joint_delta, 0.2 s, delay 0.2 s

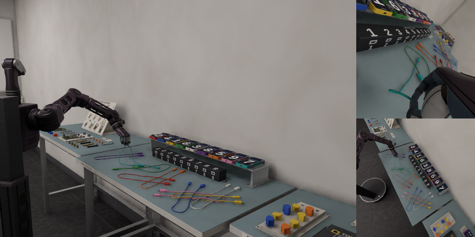R joints 108 -10 132 80 -164 -50 91, 489 -392 94, 0 0 -100, -47 -88 0, 0, tips 15 32 91, 16 42 92, 6 38 53, -8 36 47, -18 35 43. Torso joints 650. Base. Camera -1200 -1014 569, 97 17 -17, 17 -98 1

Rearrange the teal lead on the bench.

R430497532448495509572500t502516490i504485489m500500500r500500500l500500500 B500500500
